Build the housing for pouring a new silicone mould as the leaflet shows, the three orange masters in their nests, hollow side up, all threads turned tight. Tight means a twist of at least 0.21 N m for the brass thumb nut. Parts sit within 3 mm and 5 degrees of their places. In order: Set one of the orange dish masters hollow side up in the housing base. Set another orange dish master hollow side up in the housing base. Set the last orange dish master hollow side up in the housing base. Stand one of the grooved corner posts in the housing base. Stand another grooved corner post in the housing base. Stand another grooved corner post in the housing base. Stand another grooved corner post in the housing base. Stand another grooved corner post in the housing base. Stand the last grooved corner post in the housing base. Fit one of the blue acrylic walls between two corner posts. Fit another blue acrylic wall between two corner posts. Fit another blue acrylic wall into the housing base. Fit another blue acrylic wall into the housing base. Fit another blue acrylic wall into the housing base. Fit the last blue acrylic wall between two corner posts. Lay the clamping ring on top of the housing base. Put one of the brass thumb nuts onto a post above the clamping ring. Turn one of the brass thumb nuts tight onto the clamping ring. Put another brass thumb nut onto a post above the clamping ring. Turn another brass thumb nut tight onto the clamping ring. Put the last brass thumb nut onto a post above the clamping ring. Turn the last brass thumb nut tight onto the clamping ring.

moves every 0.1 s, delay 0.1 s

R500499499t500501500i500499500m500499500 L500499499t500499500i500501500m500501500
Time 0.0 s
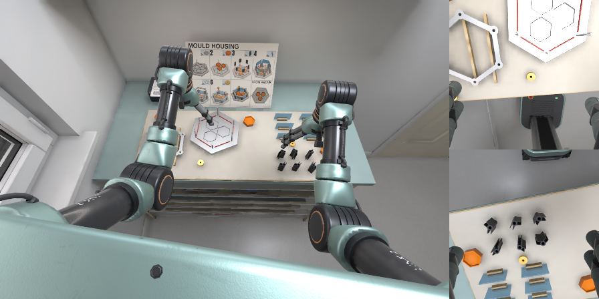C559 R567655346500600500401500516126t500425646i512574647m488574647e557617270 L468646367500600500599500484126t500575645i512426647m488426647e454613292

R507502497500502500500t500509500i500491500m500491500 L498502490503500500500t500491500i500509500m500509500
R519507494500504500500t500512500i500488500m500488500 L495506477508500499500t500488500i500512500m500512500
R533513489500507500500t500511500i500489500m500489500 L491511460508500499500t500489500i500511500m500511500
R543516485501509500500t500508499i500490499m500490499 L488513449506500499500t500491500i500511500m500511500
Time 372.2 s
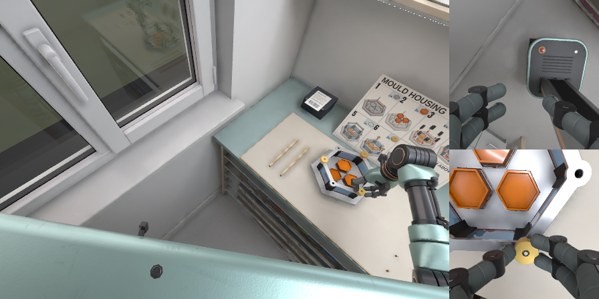C559 R620681316500600500594501465016t500483645i512514646m488517646e598617239 L441680262500600500599500484038t500528646i512473647m488473647e428601186

R499498498500520499500
R499498498500516500500
R499499498500511500500
R499498498500508500500
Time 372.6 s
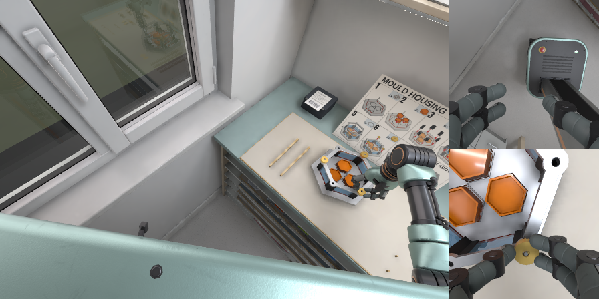C559 R620681316500600501583500444016t500483645i512514646m488518646e598617239 L441680262500600500599500484038t500528646i512473647m488473647e428601186

R499498499500498500500
hold
hold
hold
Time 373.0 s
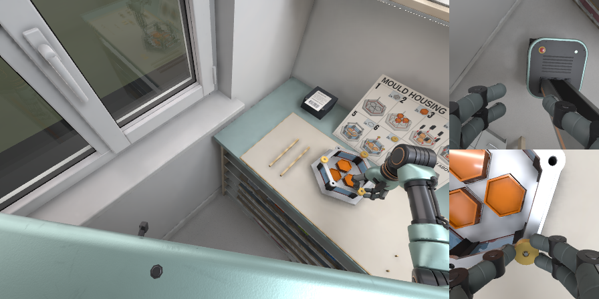C559 R620681316500600500583500444017t500482645i512514646m488518646e598617240 L441680262500600500599500484038t500528646i512473647m488473647e428601186

hold
Rt500512496i500493498m500490497
Rt500502500i500499500m500498500
Rt500499500i500501500m500501500
Rt500498500i500502500m500502500
Rt500497499i500504499m500503499
Rt500494500i500508500m500506500
Rt500492500i500511500m500509500
Rt500494500m500505500
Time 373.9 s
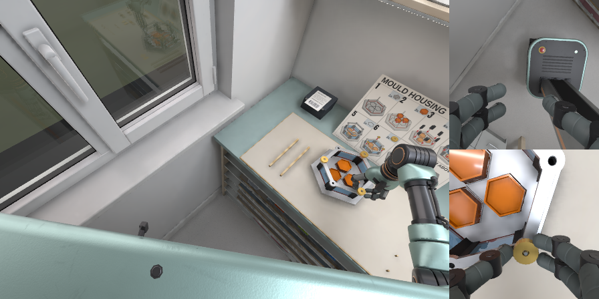C559 R620681316500600500583500444027t500477645i512520646m488523646e598617240 L441680262500600500599500484038t500528646i512473647m488473647e428601186

R499499499i500505500m500502500
hold
hold
hold
R500494499
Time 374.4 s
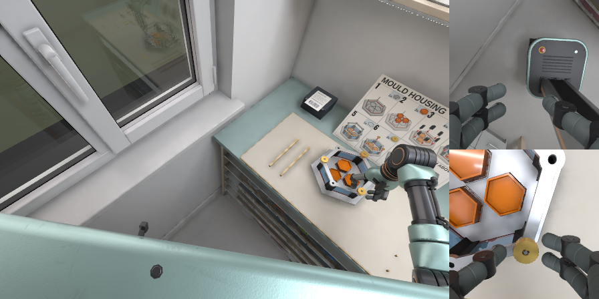C559 R620681316500600500582500443037t500473645i512527646m488526646e598617239 L441680262500600500599500484038t500528646i512473647m488473647e428601186

R500484499
R502478495500497500500
R508480487500491500500
R514485476500484500500
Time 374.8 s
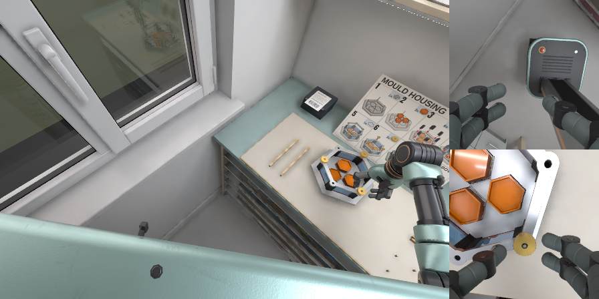C559 R621676315500600501583500445037t500473645i512527646m488526646e601616238 L441680262500600500599500484038t500528646i512473647m488473647e428601186

R521491466500478500500
R526496460500474500500
R528498457500472500500
R527499458500472500500
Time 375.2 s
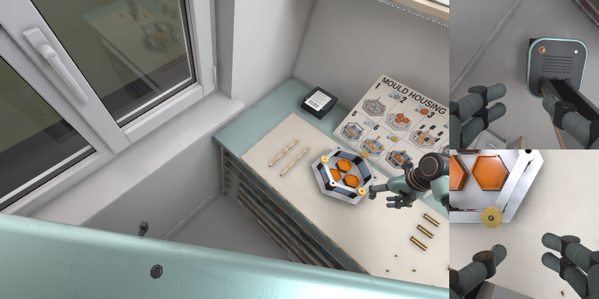C559 R630672300500600501597500477037t500473645i512527646m488526646e616603221 L441680262500600500599500484038t500528646i512473647m488473647e428601186

R524498463500474500500
R519498470499479500500
R514498478499484500500
R508499486500490500500
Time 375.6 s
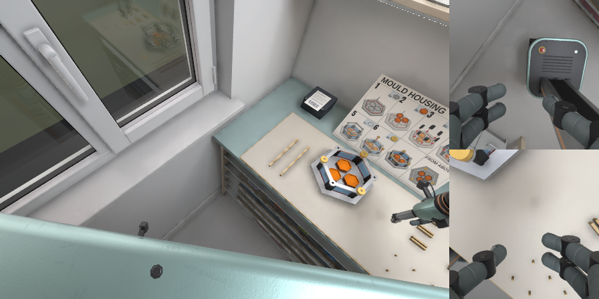C559 R640672286500600500599500512037t500473645i512527646m488526646e627585212 L441680262500600500599500484038t500528646i512473647m488473647e428601187

R503499493500495500500
hold
hold
hold
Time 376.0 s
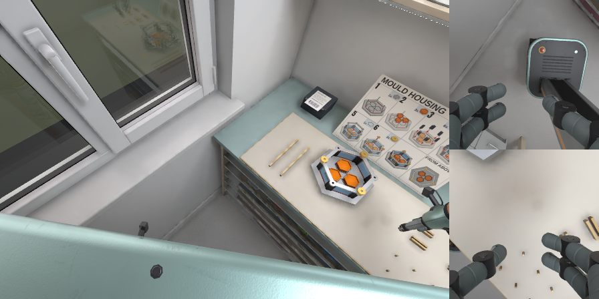C559 R642672283500600500598500519037t500473645i512527646m488526646e628582211 L441680262500600500599500484038t500528646i512473647m488473647e428601186

hold
hold
hold
hold
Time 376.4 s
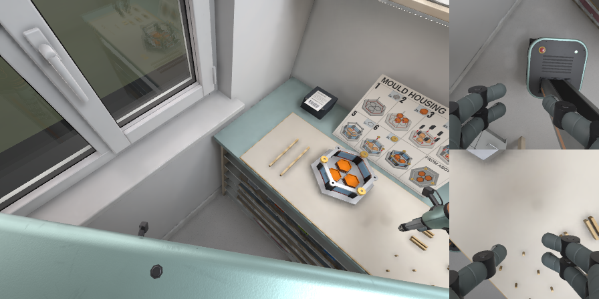C559 R642672283500600500598500518037t500473645i512527646m488526646e628582211 L441680262500600500599500484038t500528646i512473647m488473647e428601186

hold
hold
hold
hold
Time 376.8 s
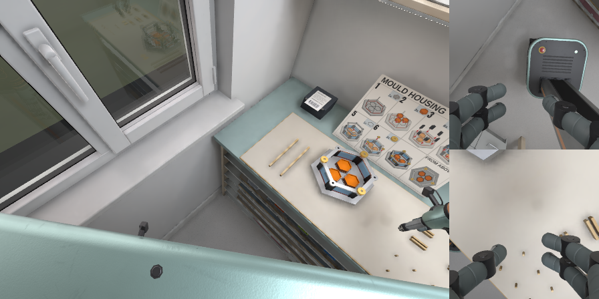C559 R642672283500600500598500518037t500473645i512527646m488526646e628582211 L441680262500600500599500484038t500528646i512473647m488473647e428601186

done
